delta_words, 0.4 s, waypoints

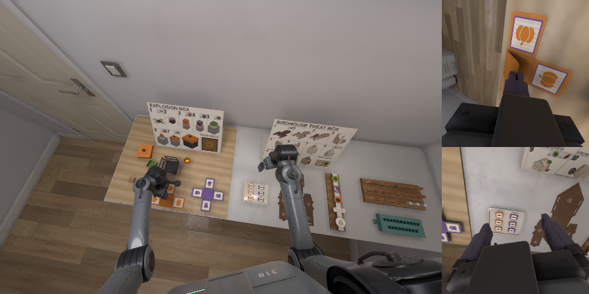R 247 787 198, 0 100 0, 98 0 20, 94. L -312 927 63, -7 91 -41, 13 42 90, 3. Base. Camera 988, 0 93 36, 100 0 0

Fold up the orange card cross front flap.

R right 0 tipaway 0 L right 4 down 30 away 14 tipaway 1 close 2 B500500500
